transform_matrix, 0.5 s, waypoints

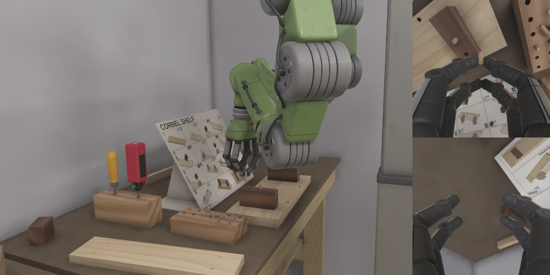R 422 -485 160, 11 -9 -99, 64 77 0, 58, tips 18 -37 147, 18 37 147, -18 37 147, -18 -37 146. L 304 -54 136, 9 -5 -99, 48 88 0, 3, tips 18 8 147, 18 -10 146, -18 -5 146, -18 7 146. Base. Camera -112 932 420, 46 -87 -17, -89 -46 -4
right matrix: -0.759 0.643 0.106 0.422 0.636 0.766 -0.092 -0.485 -0.140 -0.002 -0.990 0.160; gripper: 0.058; thumb: 0.018 -0.037 0.147; index: 0.018 0.037 0.147; middle: -0.018 0.037 0.147; ring: -0.018 -0.037 0.146
left matrix: -0.874 0.478 0.091 0.304 0.476 0.878 -0.045 -0.054 -0.102 0.003 -0.995 0.136; gripper: 0.003; thumb: 0.018 0.008 0.147; index: 0.018 -0.010 0.146; middle: -0.018 -0.005 0.146; ring: -0.018 0.007 0.146
base: 0.000 0.000 0.000

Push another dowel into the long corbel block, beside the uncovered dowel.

right matrix: -0.759 0.643 0.106 0.421 0.636 0.766 -0.091 -0.484 -0.140 -0.002 -0.990 0.160; gripper: 0.057; thumb: 0.018 -0.036 0.147; index: 0.018 0.036 0.146; middle: -0.018 0.037 0.146; ring: -0.018 -0.036 0.147
left matrix: -0.881 0.464 0.092 0.302 0.461 0.886 -0.049 -0.086 -0.104 -0.001 -0.995 0.117; gripper: 0.000; thumb: 0.018 0.000 0.143; index: 0.018 0.003 0.141; middle: -0.018 0.007 0.140; ring: -0.018 -0.005 0.140
